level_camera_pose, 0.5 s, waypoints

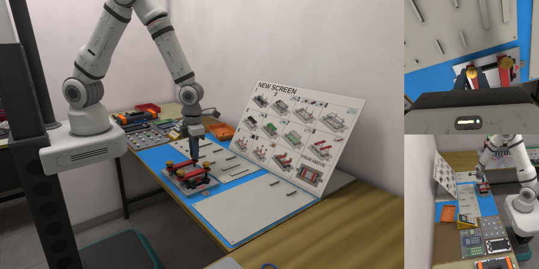R -42 415 863, 0 100 0, 35 0 -94, 24. Base. Camera 1305, -1 37 93, 100 3 0
R490604466500600500535500406024 B500500500

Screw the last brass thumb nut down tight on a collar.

R490604466500600500492500400039
